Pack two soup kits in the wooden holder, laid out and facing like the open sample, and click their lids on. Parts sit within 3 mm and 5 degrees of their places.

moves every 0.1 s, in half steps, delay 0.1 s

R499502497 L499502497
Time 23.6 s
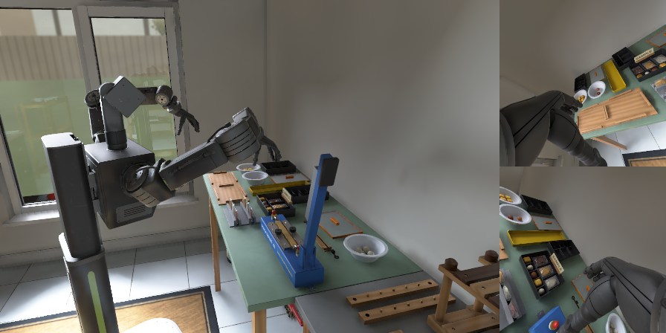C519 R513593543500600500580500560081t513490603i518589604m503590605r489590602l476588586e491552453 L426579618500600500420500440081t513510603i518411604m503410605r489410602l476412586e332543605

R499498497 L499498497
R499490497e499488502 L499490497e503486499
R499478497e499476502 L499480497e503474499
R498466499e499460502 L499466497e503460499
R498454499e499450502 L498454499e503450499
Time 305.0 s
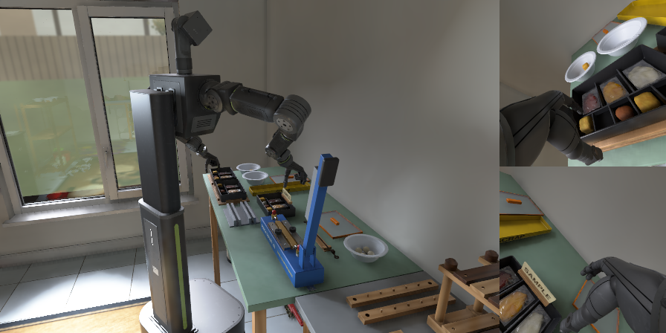C519 R546627569500600500591500542074t513496605i520583606m506583605r491534555l482533550e528540497 L443651686500600501415500447042t513498604i513424606m506463562r492466555l482467550e358565680

L494512498
L492508499
L488504498
L488502498
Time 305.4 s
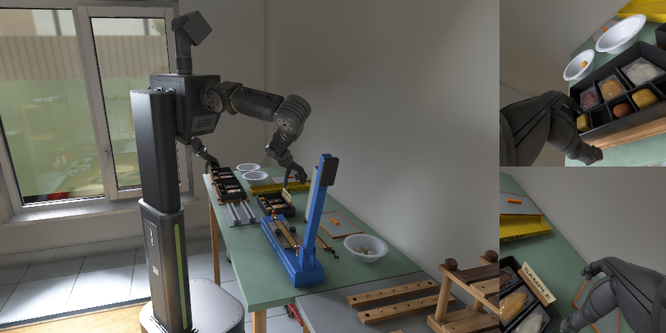C519 R546627569500600500591500542074t513496605i520583606m506583605r491534555l482533550e528540497 L443653686500600501415500447042t513498604i513424606m506463562r492466555l482467550e359566680

L488502498
L488502498
L488504498
L488504498
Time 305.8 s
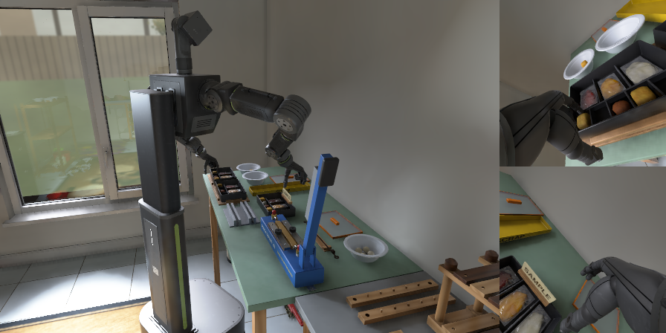C519 R546627569500600500591500542074t513496605i520583606m506583605r491534555l482533550e528540497 L441653686500600501415500447042t513498604i513424606m506463562r492466555l482467550e358565680

hold
hold
L497500501
L499498502
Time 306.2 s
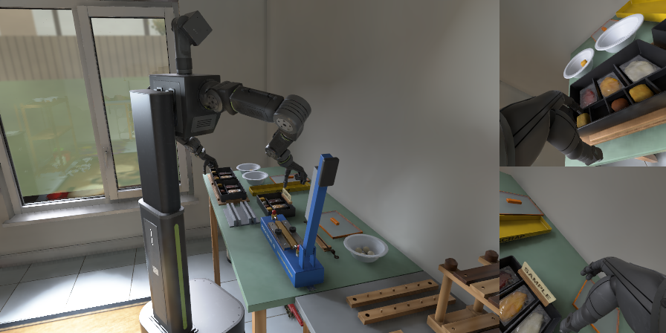C519 R546627569500600500591500542074t513496605i520583606m506583605r491534555l482533550e528540497 L441653686500600501415500447042t513498604i513424606m506463562r492466555l482467550e357565679

L499486502
L499472502
L502458513
L505450529
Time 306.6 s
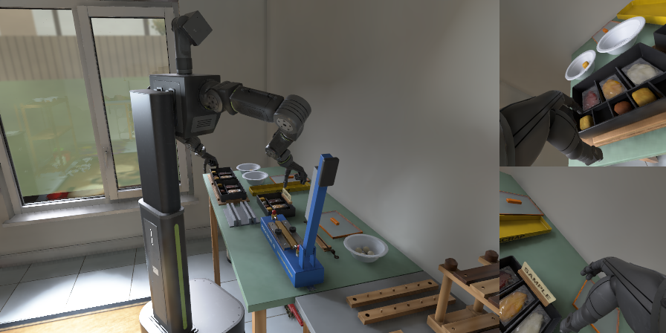C519 R546627569500600500591500542074t513496605i520583606m506583605r491534555l482533550e528540497 L441650686499600501415500447042t513498604i513424606m506463562r492466555l482467550e357564680

L512454546
L515464556
L514474553
L509482543
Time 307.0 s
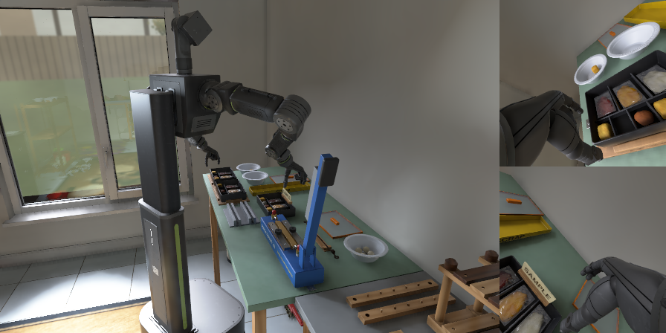C519 R546627569500600500591500542074t513496605i520583606m506583605r491534555l482533550e528540497 L443643693499600501415500447042t513498604i513424606m506463562r492466555l482467550e357559682

L504490525
hold
L497502503
hold
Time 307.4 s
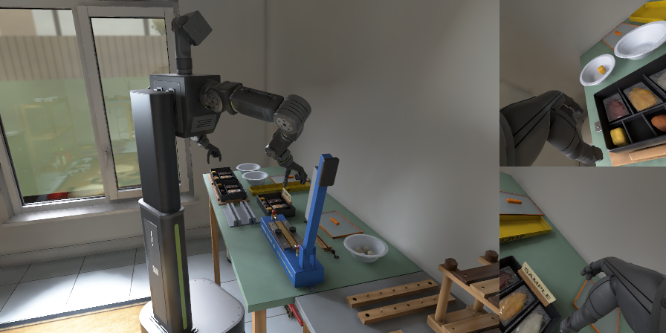C519 R546627569500600500591500542074t513496605i520583606m506583605r491534555l482533550e528540497 L445641697500600501415500447042t513498604i513424606m506463562r492466555l482467550e358558683

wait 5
L511504499500502500500t500495500i500504500
L525504500500506500500t500489500i500510500
L550506502500508500500t500488500i500510500
L569508502501512498500t500490500i500510500
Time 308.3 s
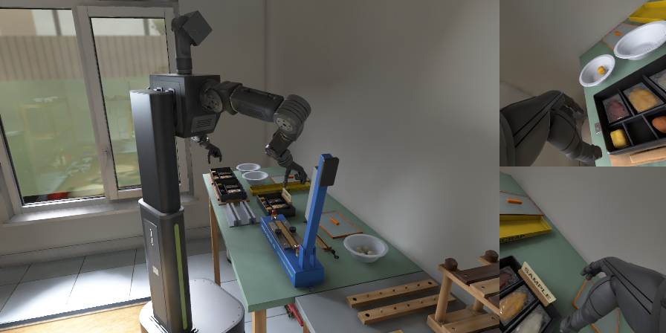C519 R546627569500600500591500542074t513496605i520583606m506583605r491534555l482533550e528540497 L446641697499600501415500448036t513494605i513428606m506463562r492466555l482467550e359559684

L592510501501516498500t500498500i500502500
L607510502501518498500t500498500i500503500m500500498r500500498l501500498e608544523
L619508504500520500500i500502500m500500501r500501500l501500500e623540524
L623508503500520500500t500499500i500504499m500500501
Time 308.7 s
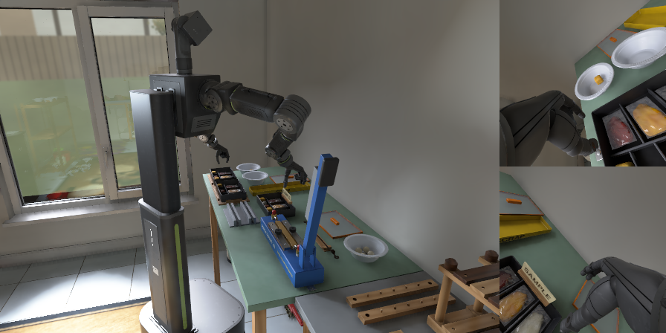C519 R546627569500600500591500542074t513496605i520583606m506583605r491534555l482533550e528540497 L460642698500600501411500455024t513486605i513435606m506463562r492466555l482467550e368565686

L623508503498520499500t500497500i500506499m500500499r500500499l500500499
L620508500499520497500t500499500i500502500m499500500r500500501l500500501
L609508501501518498500t500496500i500503500m500500499r500499499l500500499
L594506502501516498500t500499500i500497500m500500501r500500501l500500501
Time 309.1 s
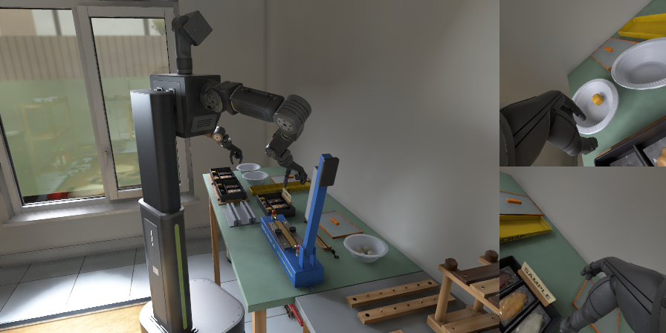C519 R546627569500600500591500542074t513496605i520583606m506583605r491534555l482533550e528540497 L480643698500600500406500465020t513484605i513440605m505463561r492466554l482467549e386569688

L571504501501512498500i500498500m500500501
L550502502501510498500
L528502499
hold
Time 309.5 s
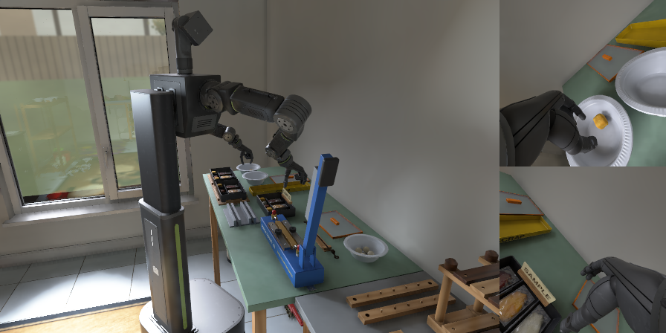C519 R546627569500600500591500542074t513496605i520583606m506583605r491534555l482533550e528540497 L494644699500600500404500473019t513483605i513438605m505464562r492466555l482467550e399571688

hold
hold
hold
hold
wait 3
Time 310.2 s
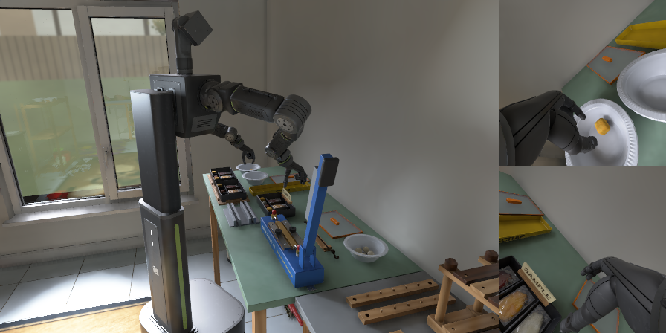C519 R546627569500600500591500542074t513496605i520583606m506583605r491534555l482533550e528540497 L496644699500600500403500474020t513483605i513438605m505464562r492466555l482467550e401571688

hold
hold
L494500498
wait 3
L501510498500498500500
L508520496
L517532493500496500500
L520542490500494500500
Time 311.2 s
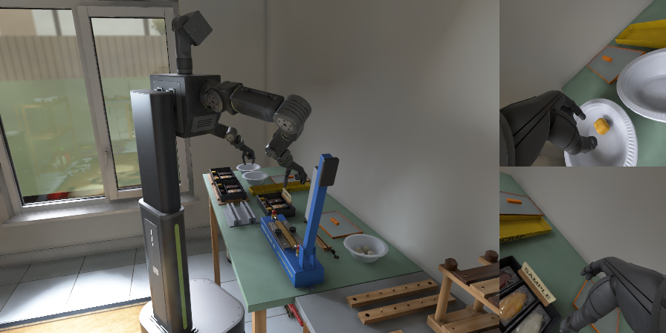C519 R546627569500600500591500542074t513496605i520583606m506583605r491534555l482533550e528540497 L496645698500600500404500473020t513483605i513438605m505464562r492466555l482467550e401571688

L515548492
L508550494
L501542496
L497532497
